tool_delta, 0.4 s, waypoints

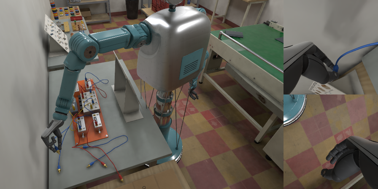R 522 1191 1289, 60 70 -39, -37 67 64, 25, tips 15 27 124, 21 67 125, 4 67 126. L -384 778 488, 27 84 -48, 77 11 63, 2, tips 14 -34 125, 16 -57 126, 7 -45 63. Base. Camera 1795, 1 67 75, 100 -2 0

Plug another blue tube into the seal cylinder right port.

R500500500500500500501t500500500i500500500m500500499 L493498408491527482498t503483494i503518493m500500500 B500500500
